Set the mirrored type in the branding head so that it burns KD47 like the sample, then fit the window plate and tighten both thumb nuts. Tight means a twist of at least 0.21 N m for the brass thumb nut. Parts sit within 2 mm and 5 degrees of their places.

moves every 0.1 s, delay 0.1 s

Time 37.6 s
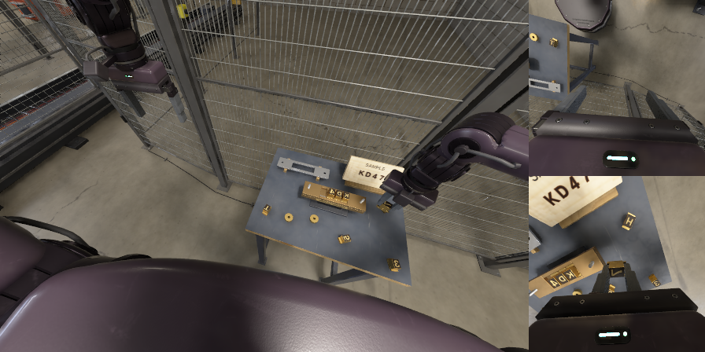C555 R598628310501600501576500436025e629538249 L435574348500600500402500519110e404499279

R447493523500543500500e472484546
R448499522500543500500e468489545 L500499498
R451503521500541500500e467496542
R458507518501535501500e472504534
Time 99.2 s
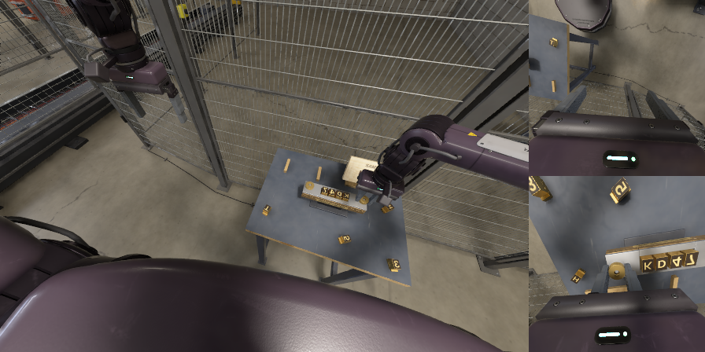C555 R587637318501600500412501548027e625544260 L435574348500600500402500519110e404499279

R500500499500511500500
hold
hold
hold
hold
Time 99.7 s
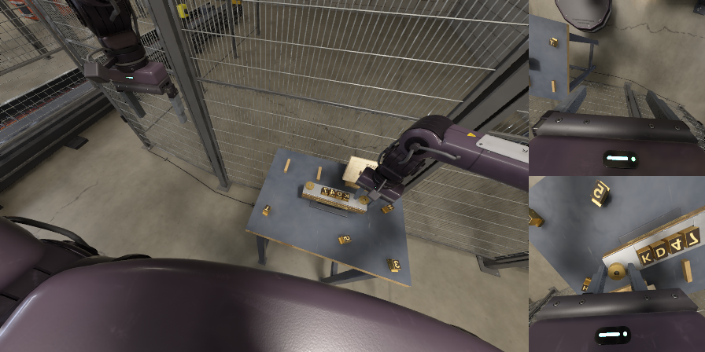C555 R587637318501600500423501564039e625545260 L435575348500600500402500519110e404499279

R500499499500475500500
R500500499500450500500e498495503
R500500499500442500500
R500499499500442500500
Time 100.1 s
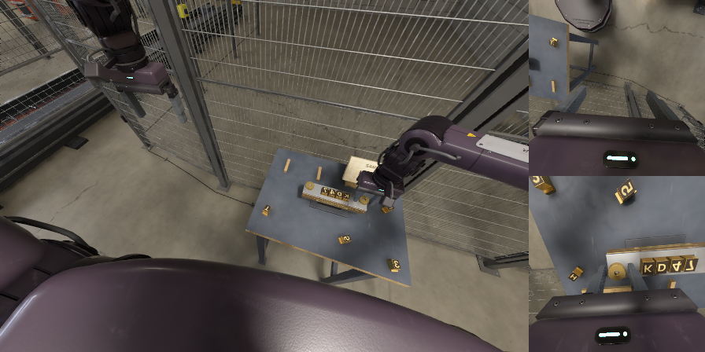C555 R587637318501600500402501521039e625545260 L435575348500600500402500519110e404499279

R500499498500441500500e498494502
R499499499500441500500
R499499499500441500500e498492502
R500499499500441500500
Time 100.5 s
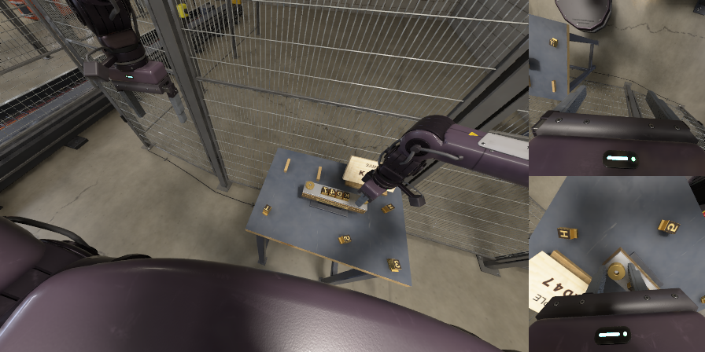C555 R587636318500600500423501437039e624541260 L435574348500600500402500519110e404499279

R500499499500442500500
R500500499500442500500e497493504
R500500499500441500500
R501499499500441500500e496491504
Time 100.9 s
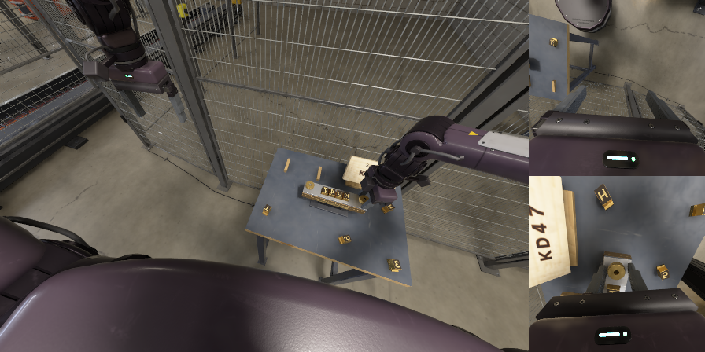C555 R587637318500600500501500400039e624539260 L435574348500600500402500519110e404499279

R500499499500441500500
R500499499500442500500
R500499499500442500500e499500502
R500500498500441500500
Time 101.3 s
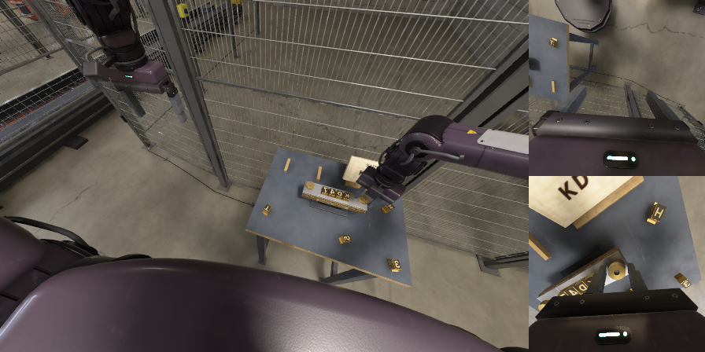C555 R587636318500600500579500438039e623535261 L435574348500600500402500519110e404499279

R500500498500441500500
R500499499500441501500e499500502
R500499499500442501500
R500500499500442500500e499502503
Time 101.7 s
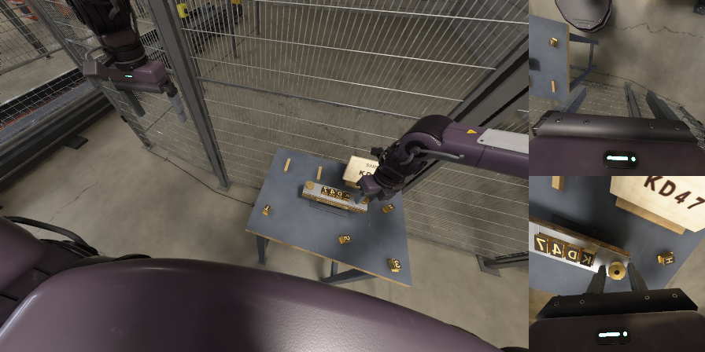C555 R587636318499600499597501523039e623535261 L435574348500600500402500519110e404499279

R500499499501441500500
R500499499500441500500
R500499499500442500500e499500502
R500499499500441500461
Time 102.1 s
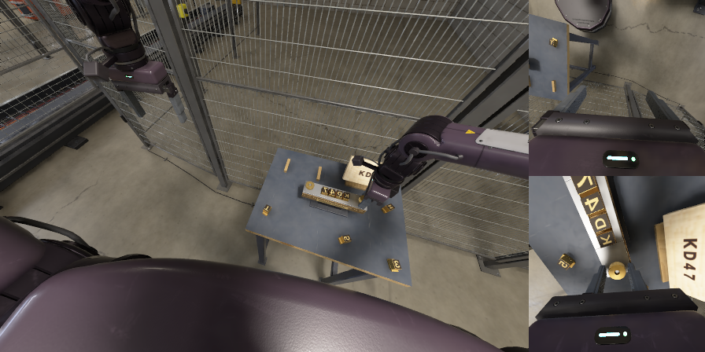C555 R587637318500600499543501590039e622534262 L435574348500600500402500519110e404499279

R501500498500441500500
R500499499500445500500
R500499499500467500500
R500499499500489500500
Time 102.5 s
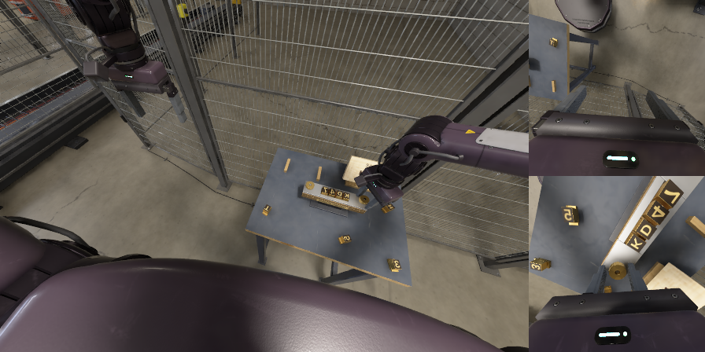C555 R587636318501600500463501593034e622533262 L435574348500600500402500519110e404499279

hold
hold
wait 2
R500500498500525500500
R500500498500550500500
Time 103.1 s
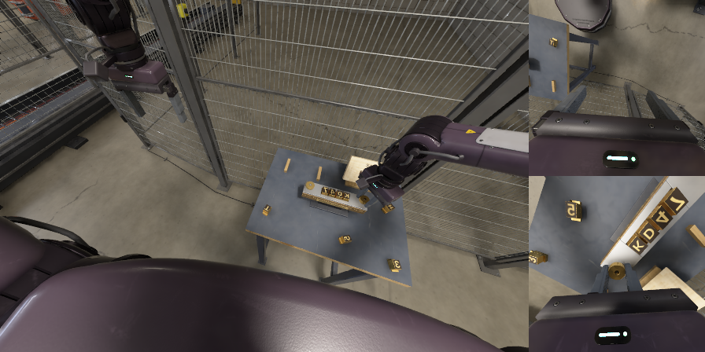C555 R587636318500600500460500591028e622533262 L435574348500600500402500519110e404499278

R501500498500557500500
R501500498500558500500e501507501
R501500498500559500500
R501500498500559500500
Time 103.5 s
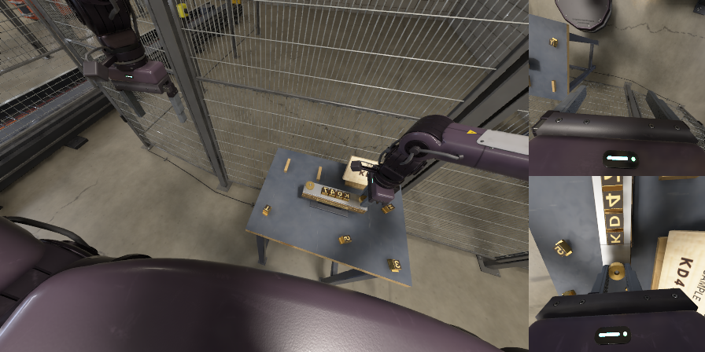C555 R587636318500600500539500592027e623536261 L435574348500600500402500519110e404499278

R500500498500559500500
R500500498500559500500e501505500
R500500498500559500500
R500500498500558500500
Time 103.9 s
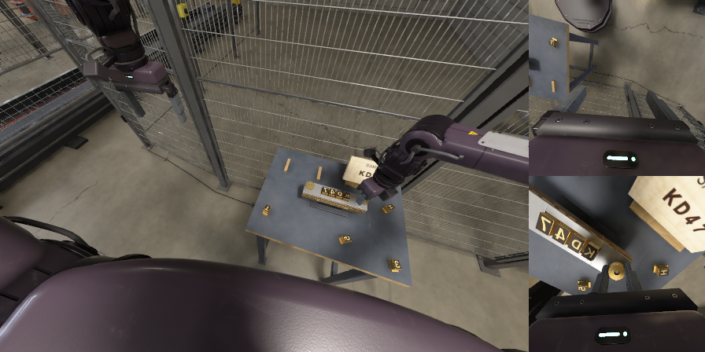C555 R587636318500600500596500527027e624539260 L435574348500600500402500519110e404499278

R500500498500558500500
R500500498500559500500
R500500498500559500500e500506501
R500500498500559500500e499498502
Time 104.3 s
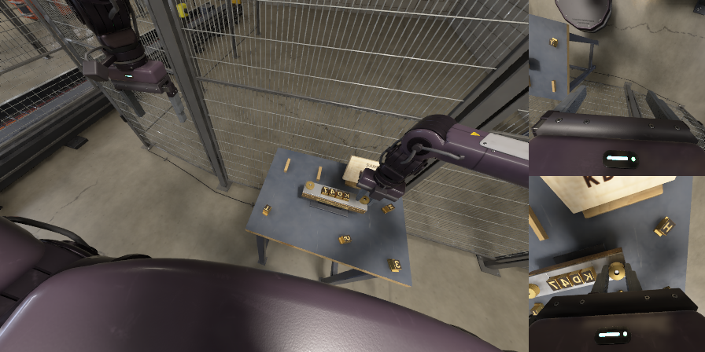C555 R587636318499600500581500442027e625543259 L435574348500600500402500519110e404499278

R500500498500559500500e498496503
R500500498500558500500
R500500498500559500500e499502502
R500500498500559500500e499497502
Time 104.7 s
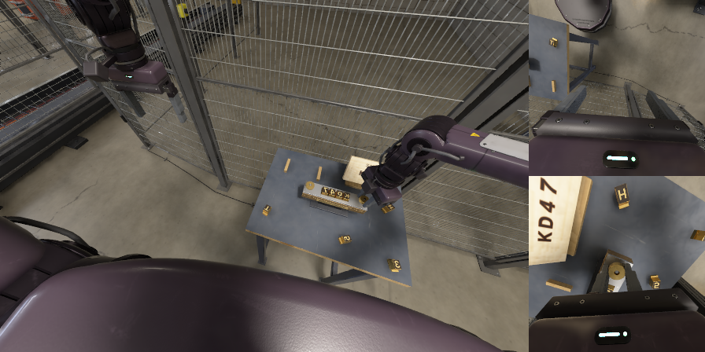C555 R587637318500600500506500400027e625543259 L435574348500600500402500519110e404499279

R500500498500558500500
R500500498500559500500e499503502
R500500498500559500500e498496503
R501500498500558500500
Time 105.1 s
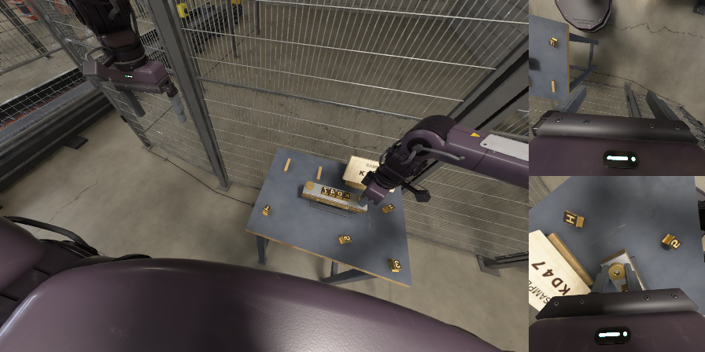C555 R587636318500600501425500433027e625543259 L435574348500600500402500519110e404498278

R501500498500559500500e498503504
R501500498500559500512
R501500498500559500500
R501500498500555500500
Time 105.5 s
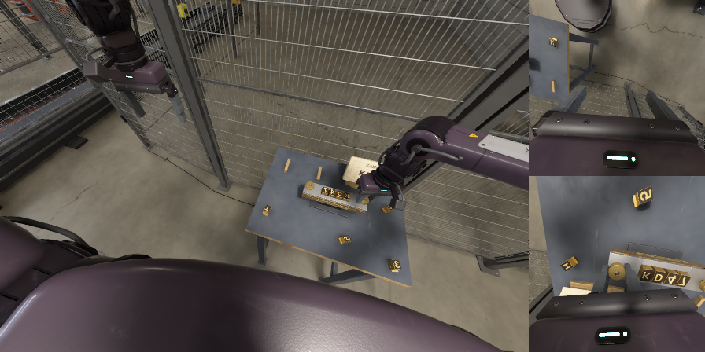C555 R587637318500600500401500516027e625544259 L435574348500600500402500519110e404499278

R501500498500534500500e498502503
R500499499500512500500
R499499500
hold
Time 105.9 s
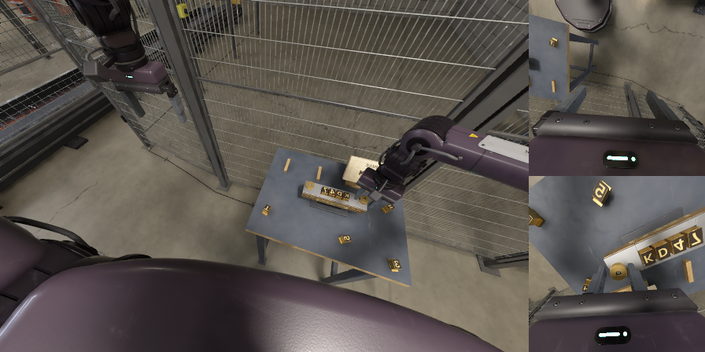C555 R587637318501600500423501564039e625545259 L435574348500600500402500519110e404499279

hold
hold
R500499499500475500500
R500499499500450500500
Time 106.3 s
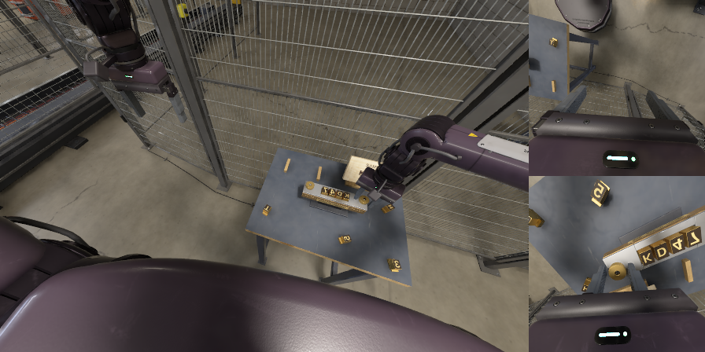C555 R587637318501600500423501564039e625545260 L435574348500600500402500519110e404499279

R500499499500442500500e498493503
R500499499500441500500
R500499499500441500500
R499500499500441500500e497493504
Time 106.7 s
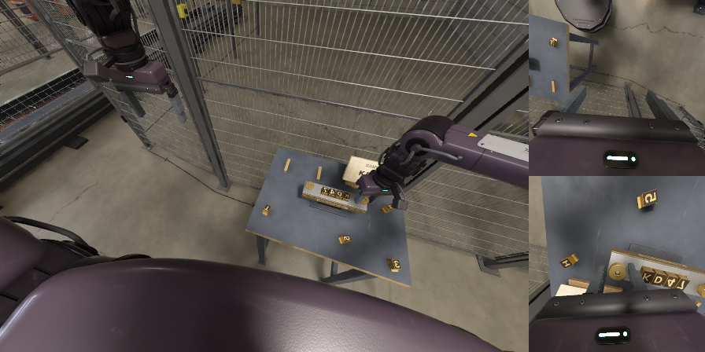C555 R587637318501600500401501488039e625543260 L435574348500600500402500519110e404499279

R499499499500441500500
R500499499500442500500
R500500499500442500500e499493501
R500500499500441500500
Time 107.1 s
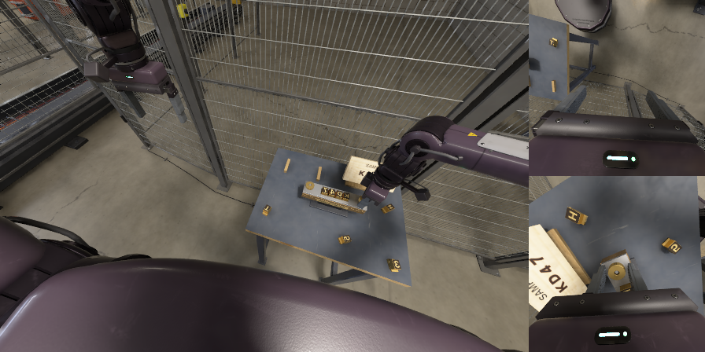C555 R587637318500600500448500415039e624541260 L435574348500600500402500519110e404499279

R500499499500441500500
R500499499500442500500e497491503
R500499498500442500500
R500499499500441500500
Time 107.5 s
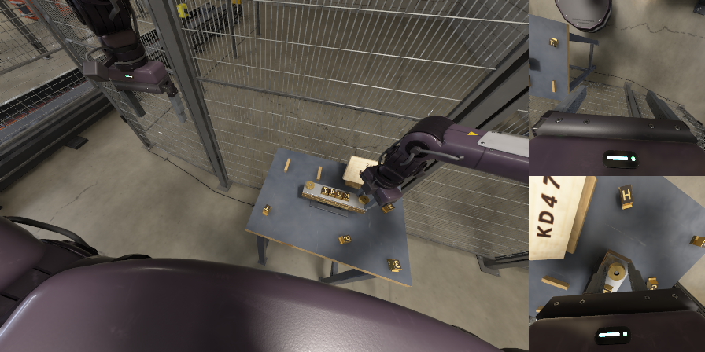C555 R587637318500600500534500406039e623537261 L435574348500600500402500519110e404499279

R500499499500441500500
R500499499500442501500e499499502
R500500499500441501500
R500500499501441500500e500502501
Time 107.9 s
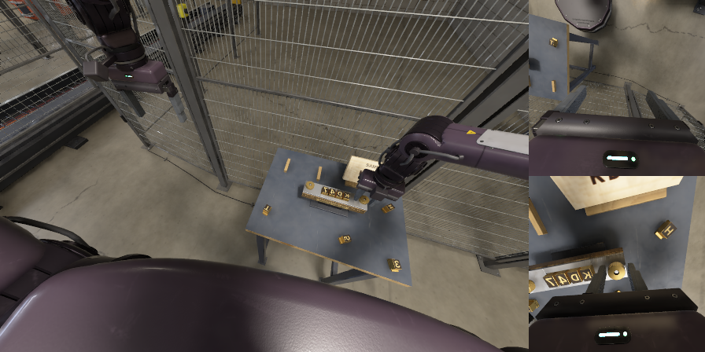C555 R587637318499600499595500468039e623535261 L435574348500600500402500519110e404499279

R500499499501442500500
R500499498500442500500
R500499499500441500500e498502504
R500499499500441500500
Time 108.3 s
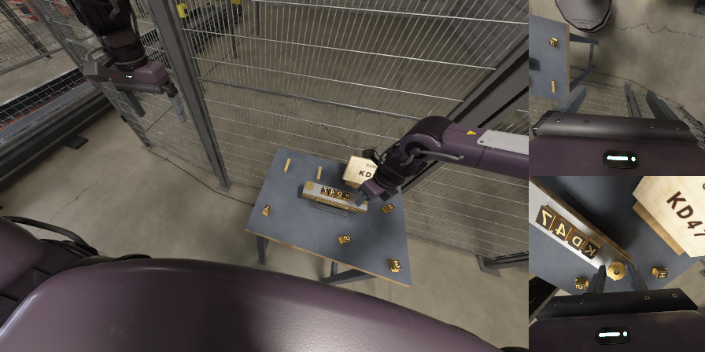C555 R587637318500600500585501553039e622534261 L435574348500600500402500519110e404499279

R500500499500441500500e499503503
R500500499500442500461
R500500498500442500500
R500499499500445500500
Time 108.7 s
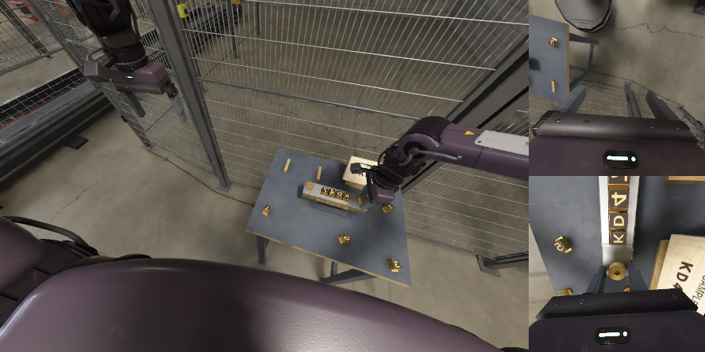C555 R587637318500600499511501599039e623536262 L435574348500600500402500519110e404499279

R500499499500466500500
R500499499500488500500
hold
hold
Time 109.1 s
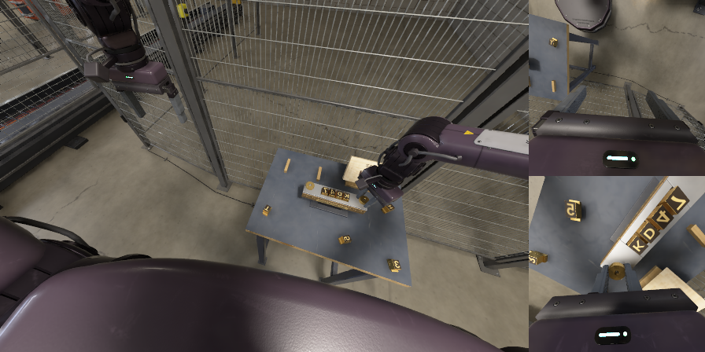C555 R587637318500600500459500591027e622534262 L435574348500600500402500519110e404499279

hold
hold
R500499498500525500500
R500499498500550500500
R500499498500558500500
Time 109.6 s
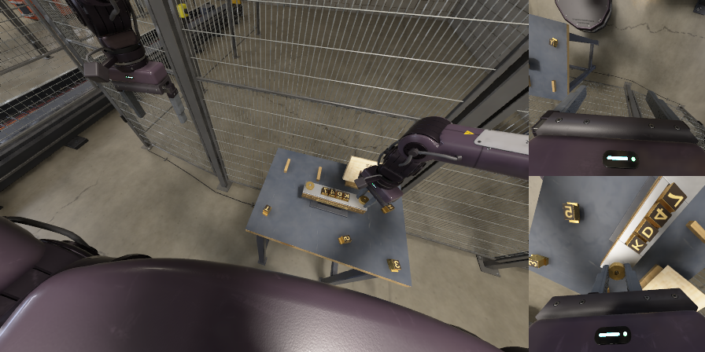C555 R587637318500600500474500596027e622535262 L435574348500600500402500519110e404499278

R500499498500559500500e501505500
R500499498500559500500
R500499498500559500500
R500499498500558500500
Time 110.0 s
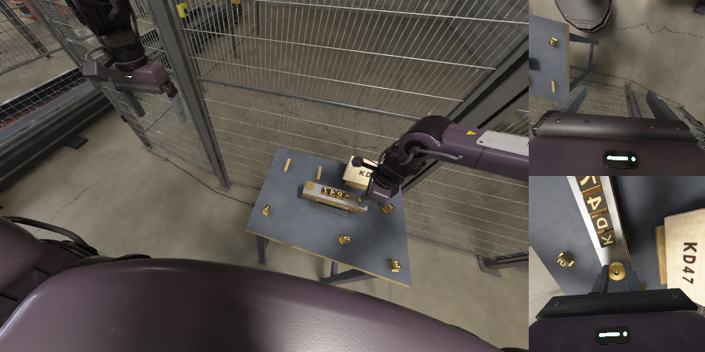C555 R587637318500600499559500581027e623537261 L435574348500600500402500519110e404499278

R500499498500559500500
R500499498500559500500e501506500
R500499498500559500500
R500499499500558500500
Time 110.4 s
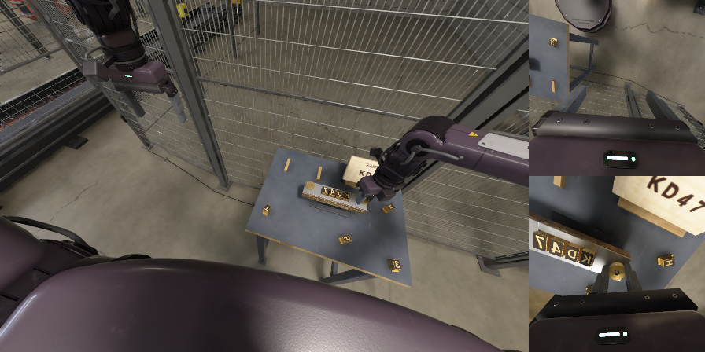C555 R587637318500600500600501505027e624541260 L435574348500600500402500519110e404499278

R500499499500559500500e501505500
R501499499500559500500
R501499499500559500500e499497502
R501499498500559500500
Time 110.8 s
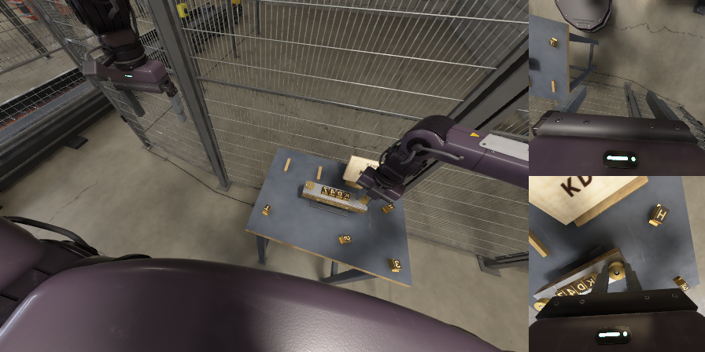C555 R587637318499600500567500425027e625544259 L435574348500600500402500519110e404498278

R501499498500559500500
R501499498500558500500e498498503
R501499498500558500500
R501499498500559500500e499500502
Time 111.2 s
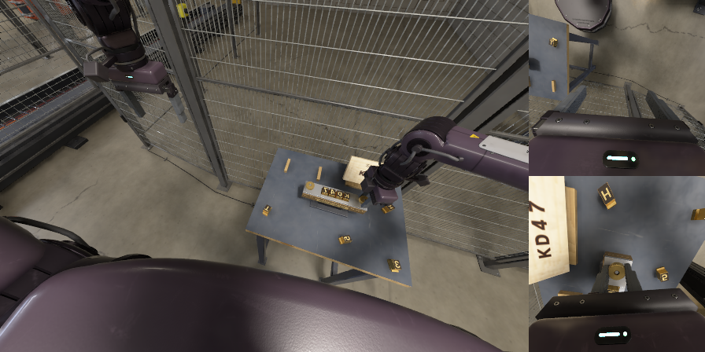C555 R587637318500600500483500401027e625544259 L435574348500600500402500519110e404499278

R501499498500559500500e499500502
R501499498500559500500e498498503
R501499498500559500500
R501499498500558500500e499501502
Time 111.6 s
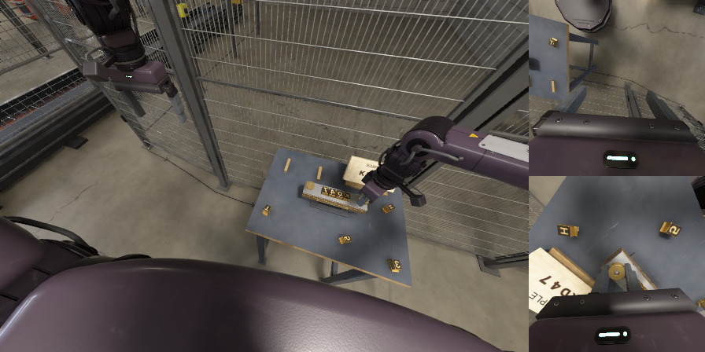C555 R587637318500600501413500452027e625543259 L435574348500600500402500519110e404499278

R501499498500559500512e498495503
R501499498500559500500
R501499498500554500500e498502504
R501499498500534500500
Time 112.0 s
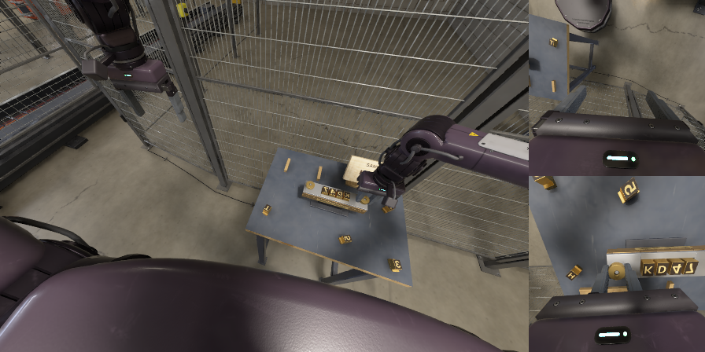C555 R587637318501600500407500538027e625543259 L435574348500600500402500519110e404498278

R500499499500512500500
hold
R499499499
hold
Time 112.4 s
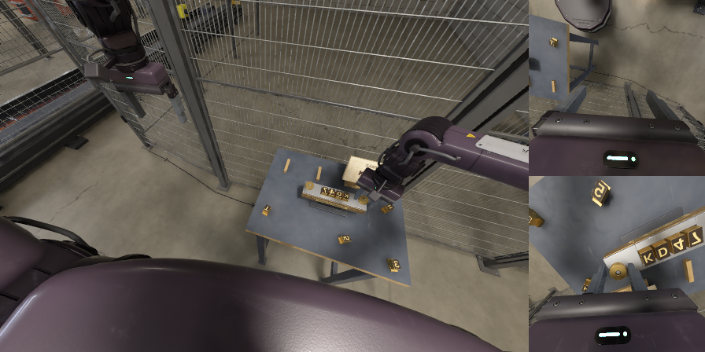C555 R587638318501600500423501564039e625544260 L435575348500600500402500519110e404499279

hold
hold
R500500499500475500500
R500500499500450500500
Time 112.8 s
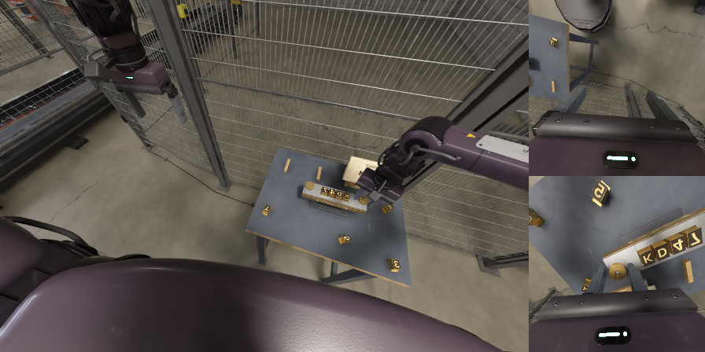C555 R587638318501600500420501560039e625544260 L435575348500600500402500519110e404499279

R500499499500442500500e498492502
R499499499500442500500
R499499499500441500500
R500499499500441500500e497493504
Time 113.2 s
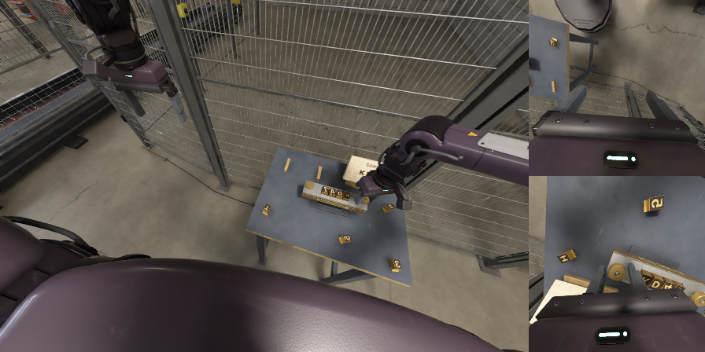C555 R587637318501600500403501476039e624541260 L435574348500600500402500519110e404498279

R501499499500442500500
R500499499500442500500e497491503
R500500499500442500500
R500499500500441500500
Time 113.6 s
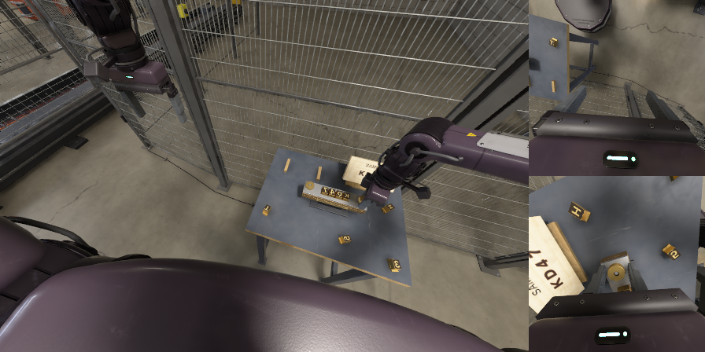C555 R587637318500600500457500410039e624538261 L435574348500600500402500519110e404499279

R499499499500441500500e496491504
R500500498500441500500e498498503
R500499499500441500500
R500500499500442500500
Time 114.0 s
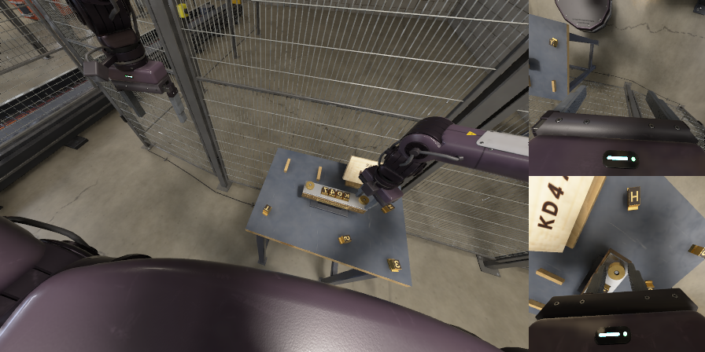C555 R587637318500600500545500410039e623536261 L435574348500600500402500519110e404499279

R500499500501442501500e499502502
R500499499500441500500
R501499498500441500500
R500499499500441500500e499501502
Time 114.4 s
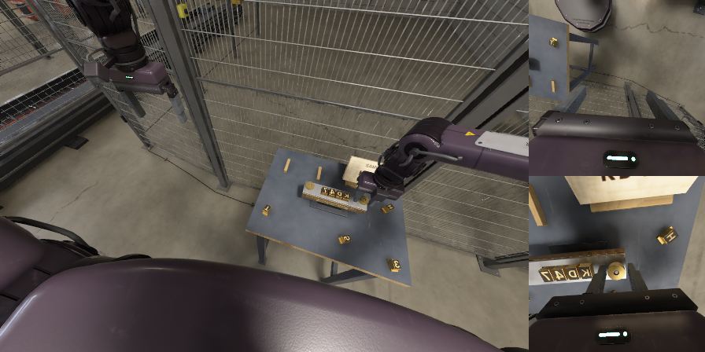C555 R587638318500600500595500468039e623536261 L435574348500600500402500519110e404499279

R500500499500442500500
R500500499500442500500e499501502
R500499499500441500500
R500499498500441500500
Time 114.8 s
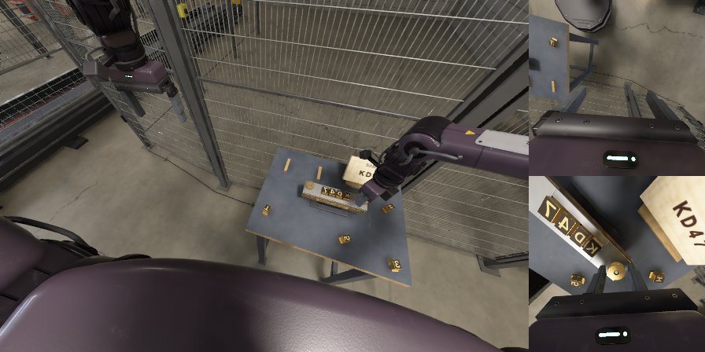C555 R587637318500600499578500563039e623535262 L435574348500600500402500519110e404498279

R499499499500442501500e499500502
R500499499500441500461
R501500499500441500500
R500499499500445500500
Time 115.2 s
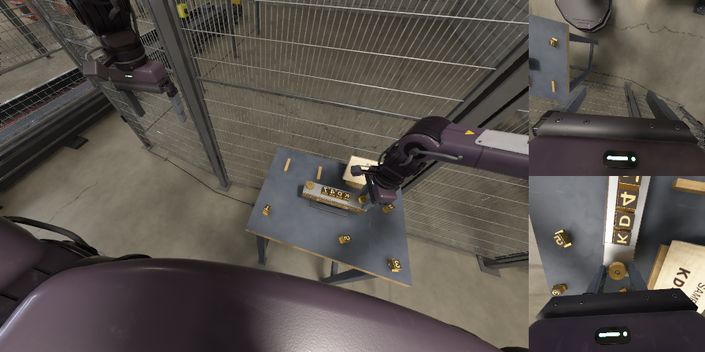C555 R587637318500600500500500600039e622534262 L435574348500600500402500519110e404499279

R500499499500466500500
hold
hold
hold
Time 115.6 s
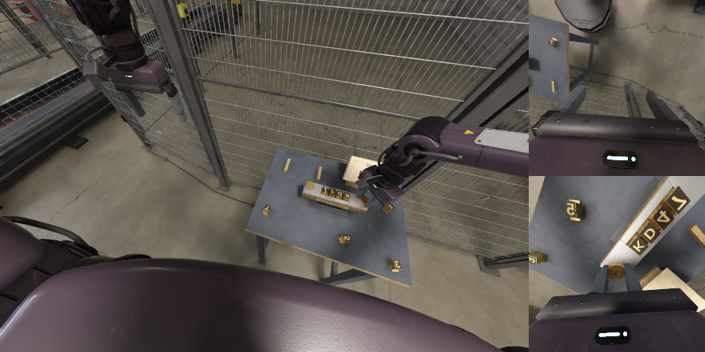C555 R587637318500600500460500591027e622533262 L435574348500600500402500519110e404499279

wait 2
R500500498500525500500
R500500498500550500500
R500500498500558500500
R500500498500558500500
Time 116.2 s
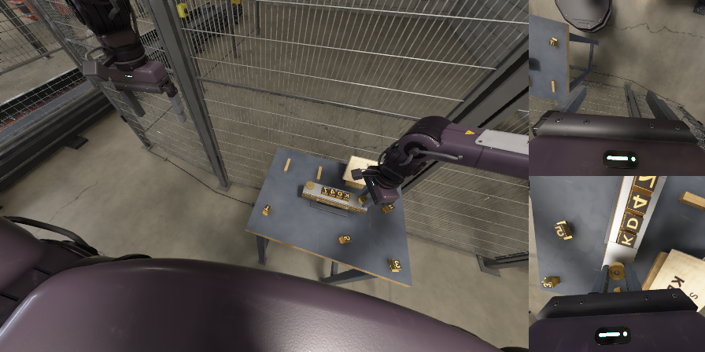C555 R587637318500600500507500600027e622535262 L435574348500600500402500519110e404499278

R500500498500559500500
R500500498500559500500e500507502
R500500498500558500500
R500500498500558500500
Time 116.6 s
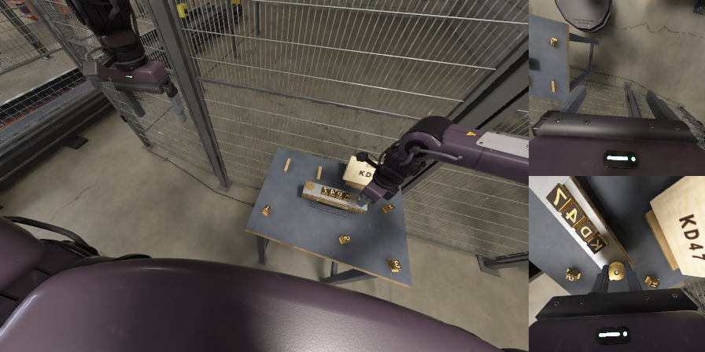C555 R587637318500600500582500557027e624539261 L435574348500600500402500519110e404499278

R500500498500559500500
R500500498500559500500e500506501
R500500499500559500500
R500500499500559500500
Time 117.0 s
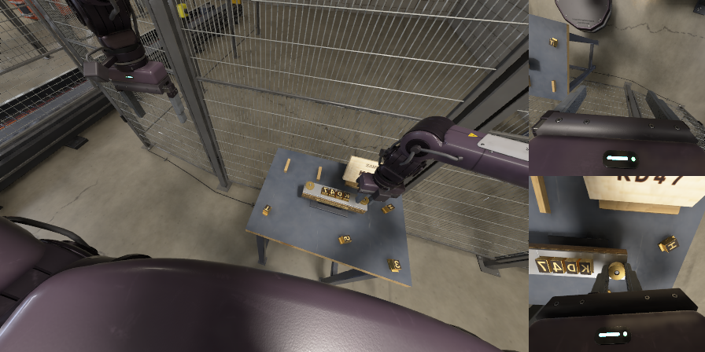C555 R587637318500600500596500472027e625542260 L435574348500600500402500519110e404499279

R501500499500559500500
R501500499500559500500e499498502
R501500498500558500500
R501500498500558500500e498500503
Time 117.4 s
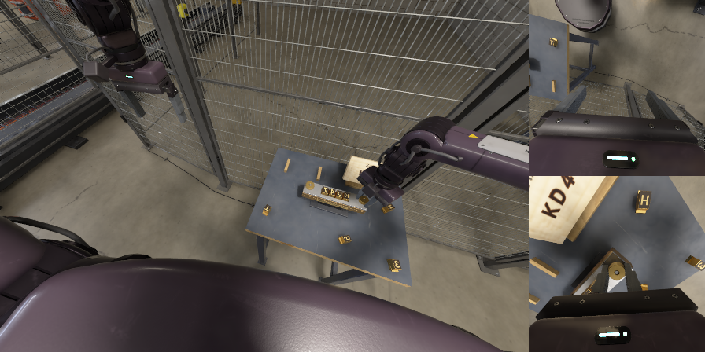C555 R587638318500600500538500408027e625544259 L435574348500600500402500519110e404499279

R501500498500559500500e498499503
R501500498500559500500e498497503
R501500498500559500500
R501500498500559500500e499501502
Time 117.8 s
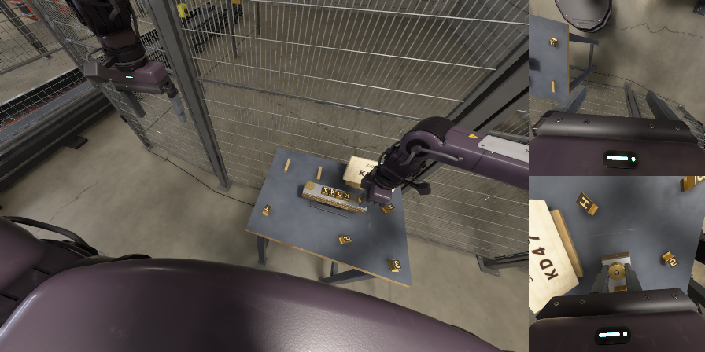C555 R587637318500600501452500412027e625543259 L435574348500600500402500519110e404499279

R501500498500558500500e498495503
R501500498500558500500
R501500498500559500500
R501500498500559500512e499504502
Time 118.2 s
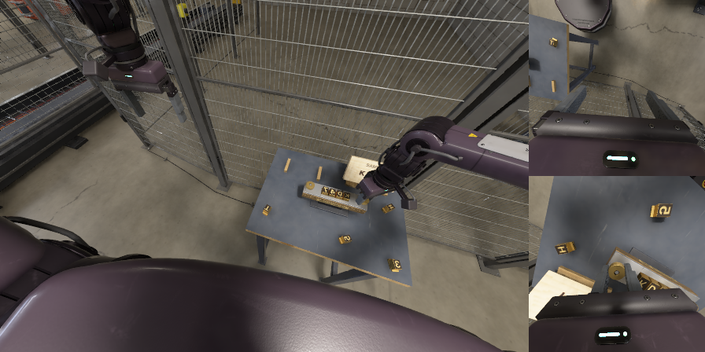C555 R587637318500600500401500483027e625543259 L435574348500600500402500519110e404498278

R501500498500559500500
R501500498500554500500
R500500498500534500500
R500499499500512500500
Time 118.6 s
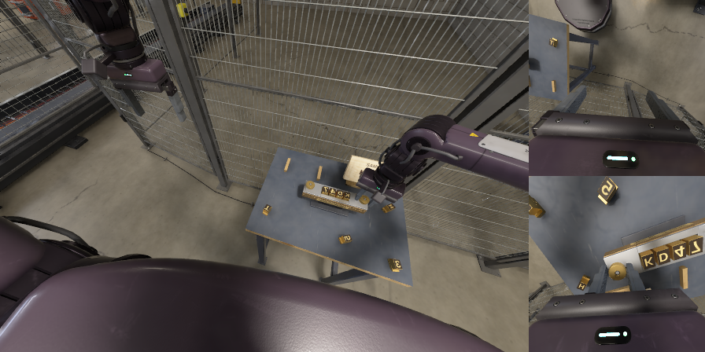C555 R587637318501600500420501560039e625545259 L435573348500600500402500519110e404498278

R500499499
hold
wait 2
R500499499500476500500
R500499499500452500500e499494502
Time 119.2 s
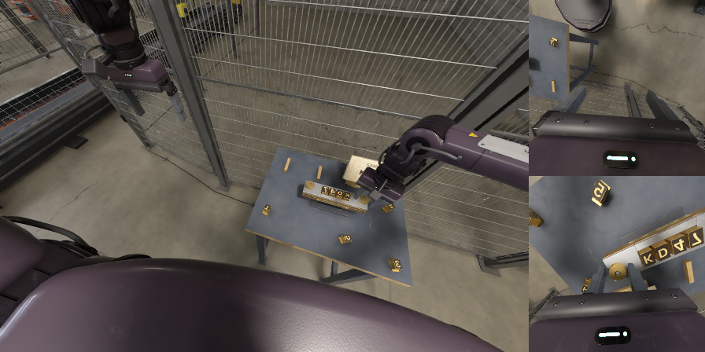C555 R587637318501600500423501564039e625546259 L435573348500600500402500519110e404498279

R499499499500444500500
R499499499500444500500
R500500499500444500500e499493502
R500500499500444500500
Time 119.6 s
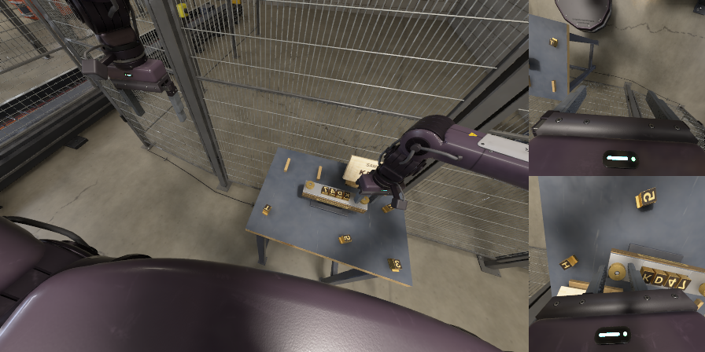C555 R587637318501600500400501491039e625544260 L435573348500600500402500519110e404498279

R500499499500444500500
R500499499500444500500e497494504
R500499499500444500500
R499499499501444500500
